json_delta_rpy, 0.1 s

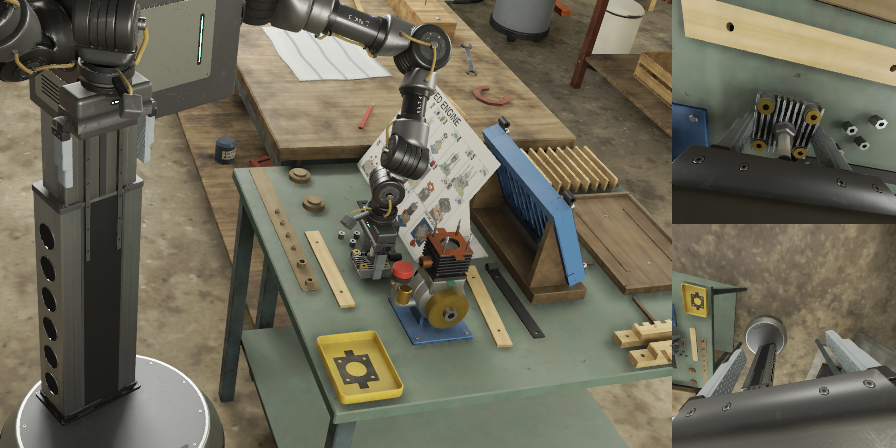R 478 -351 1391, 0 0 -100, 0 -100 0, 110. L 375 417 822, 0 0 -100, -89 46 0, 73. Base. Camera 1392 -956 2086, -52 63 -57, 69 71 15

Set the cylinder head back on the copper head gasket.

{"left": {"position": {"x": 2.5, "y": -0.2, "z": 15.2}, "grip": 0.58}}
